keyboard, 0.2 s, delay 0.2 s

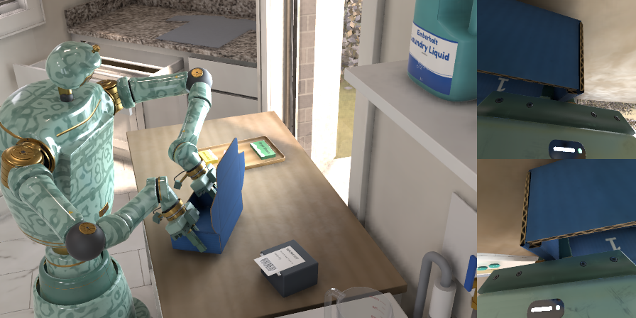R -137 1022 1304, 55 82 -17, 28 1 96, 9. L -83 1020 1523, 57 80 -16, 27 0 96, 9. Base. Camera 1057, -2 49 87, 100 3 0

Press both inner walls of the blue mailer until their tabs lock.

R> x3 L> x2
